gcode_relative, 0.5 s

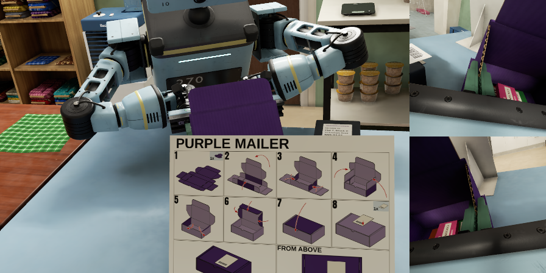R 563 -102 120, 99 -5 -12, -5 -100 -4, 2. L 563 115 118, 99 5 -11, 5 -100 5, 2. Base. Camera 1641 -196 695, -88 10 -47, 17 98 -10

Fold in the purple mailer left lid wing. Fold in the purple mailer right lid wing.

T1 G91 G1 X0.0 Y0.0 Z0.0 A0.0 B0.0 C0.0 S0.5
T2 G91 G1 X-0.4 Y-0.2 Z-0.1 A0.1 B0.2 C-0.1 S19.4
